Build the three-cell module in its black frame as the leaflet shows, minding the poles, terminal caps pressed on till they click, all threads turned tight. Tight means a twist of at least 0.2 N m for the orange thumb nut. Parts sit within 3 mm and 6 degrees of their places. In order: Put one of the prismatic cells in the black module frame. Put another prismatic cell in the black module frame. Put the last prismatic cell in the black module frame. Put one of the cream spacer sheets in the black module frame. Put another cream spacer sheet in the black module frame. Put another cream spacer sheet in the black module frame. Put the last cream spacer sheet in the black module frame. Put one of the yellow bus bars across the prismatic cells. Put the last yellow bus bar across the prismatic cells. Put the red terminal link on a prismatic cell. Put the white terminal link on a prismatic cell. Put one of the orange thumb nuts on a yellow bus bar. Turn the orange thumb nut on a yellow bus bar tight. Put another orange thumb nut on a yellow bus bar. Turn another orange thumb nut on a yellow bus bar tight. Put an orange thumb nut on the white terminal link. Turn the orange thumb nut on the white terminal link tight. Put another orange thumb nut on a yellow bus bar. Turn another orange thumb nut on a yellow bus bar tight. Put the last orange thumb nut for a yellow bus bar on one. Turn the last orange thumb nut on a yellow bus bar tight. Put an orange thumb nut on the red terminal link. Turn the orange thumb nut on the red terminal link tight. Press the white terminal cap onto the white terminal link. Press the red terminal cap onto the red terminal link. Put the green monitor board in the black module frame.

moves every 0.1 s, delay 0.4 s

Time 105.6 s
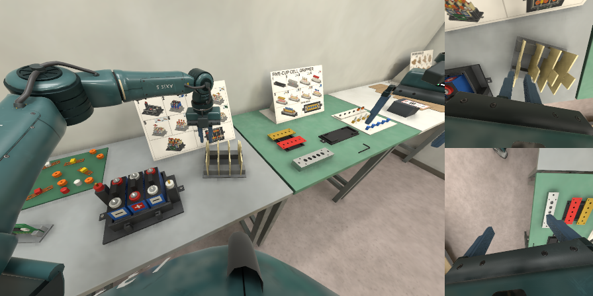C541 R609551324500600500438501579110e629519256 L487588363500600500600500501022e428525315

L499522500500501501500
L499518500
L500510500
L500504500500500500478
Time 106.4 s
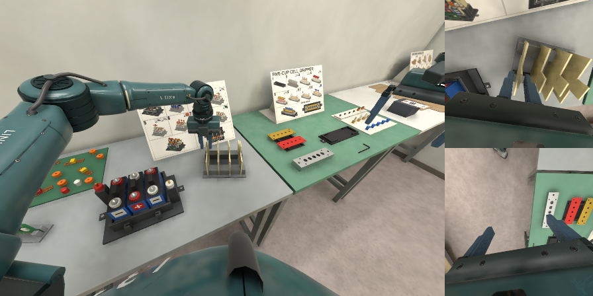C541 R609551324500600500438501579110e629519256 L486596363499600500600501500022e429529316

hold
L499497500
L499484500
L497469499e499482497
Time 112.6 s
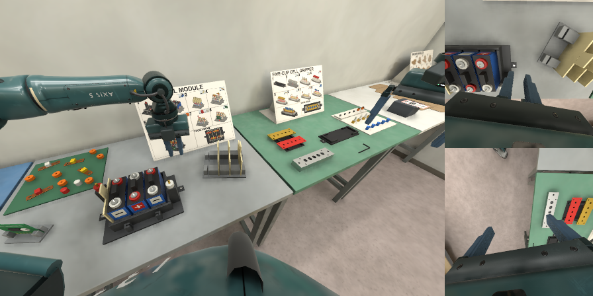C541 R609551324501600500438501579110e629519256 L466585343500600499599500516022e402524303

L534510522501505499500
L518512514
L506507507
L500502502501500500500
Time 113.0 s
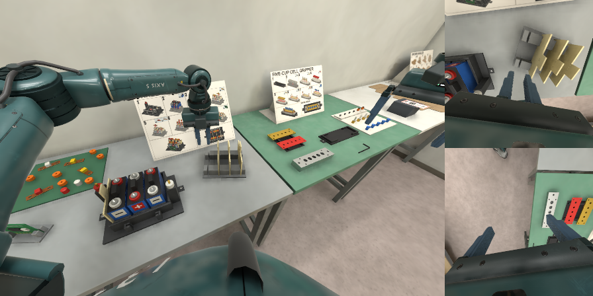C541 R609551324501600500438501579110e629519256 L488584356499600499600501506022e426525314

hold
hold
L499509501500501500500
L498518501
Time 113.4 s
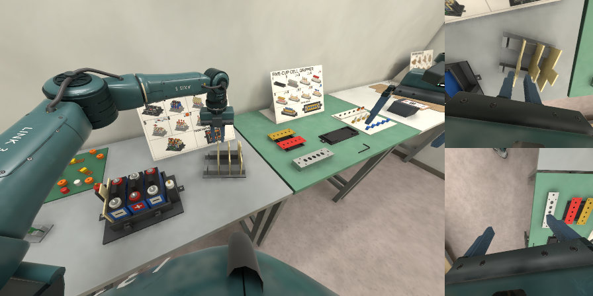C541 R609551324500600500438501579110e629519256 L498588363500600499600500501022e438528317

L498521501
L499517500
L500511500
L500504500500500501478
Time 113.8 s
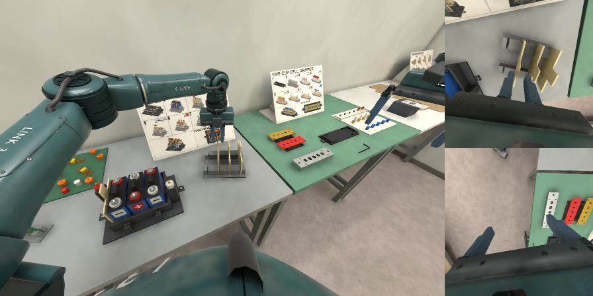C541 R609551324500600500438501579110e629519256 L498589363500600500600500501022e438529317

hold
hold
hold
hold
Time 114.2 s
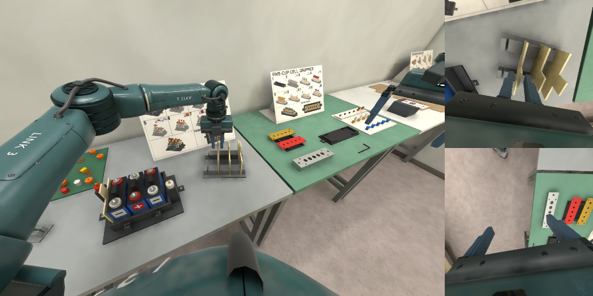C541 R609551324500600500438501579110e629519256 L497596363500600500600500500022e438532317

hold
L499497500500500500500
L499483500
L496467498
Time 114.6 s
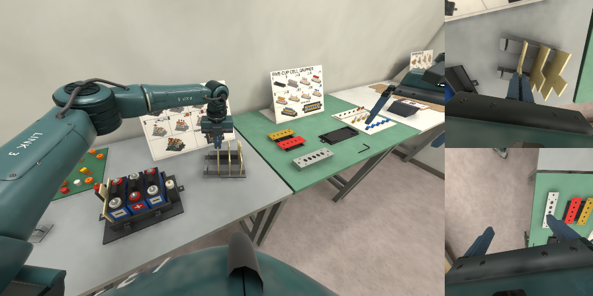C541 R609551324500600500438501579110e629519256 L498596363499600500600501500003e438532317

L486460491500498501500e483475494
L472462483500496501500e468473490
L463467475500494500500e454478485
L456472470500493500500
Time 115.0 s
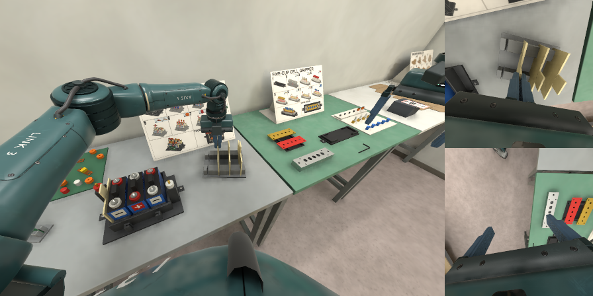C541 R609551324500600500438501579110e629519255 L498594363500600500600500500003e438531317

L453474468499492500500
L452474467499492499500
L451476467500492500500
L450480466500492500500
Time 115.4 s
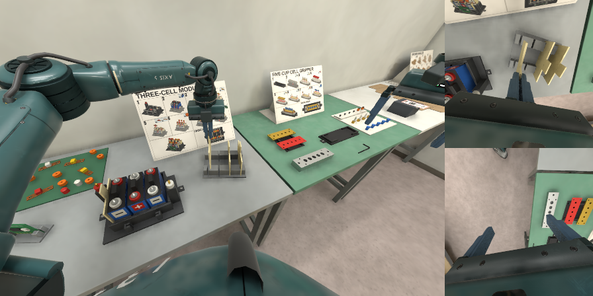C541 R609551324500600500438501579110e629520256 L488578357500600501600500505003e426521313

L449488465499491500500
L448496465499491500500
L448500466499491501500
L449501466499492500500e462515453
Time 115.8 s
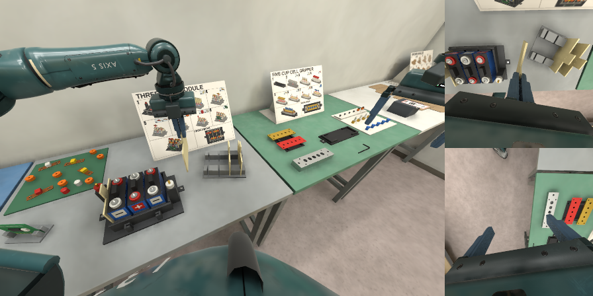C541 R609551324500600500438501579110e629520256 L468568343500600501599500517003e404517302

L450504466499492500500
L456508470500493501500
L470516480500495501500
L485521490499497500500
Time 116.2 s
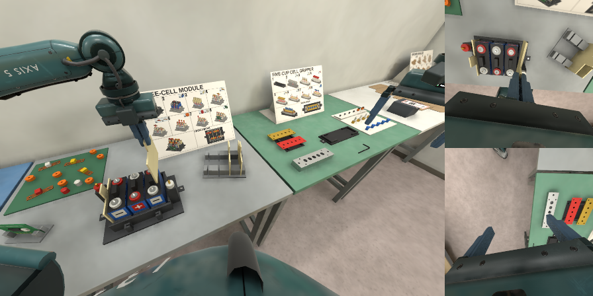C541 R609551324500600500438501579110e629520256 L446565329500600501596500529003e385521286

L495516496
hold
hold
hold
